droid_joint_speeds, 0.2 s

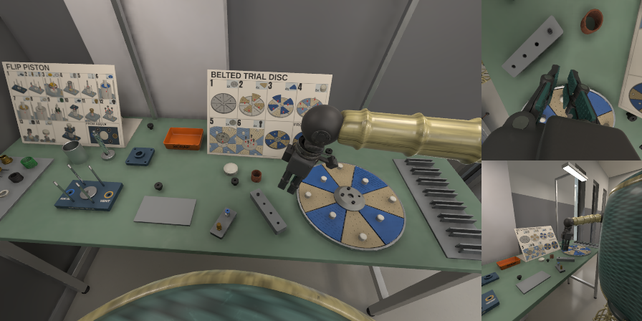R joints 97 38 84 128 -89 -76 10, 551 0 81, 4 15 -99, 98 -18 2, 19. Torso joints 603. Base. Head 17 47. Camera 127 22 602, 66 20 -73, 29 -96 0

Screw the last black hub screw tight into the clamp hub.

[-0.12, -0.46, 0.11, -0.14, 0.15, 0.11, -0.80, 0.83, 0.012, 0.000, 0.000, 0.00, 0.00, 0.00]
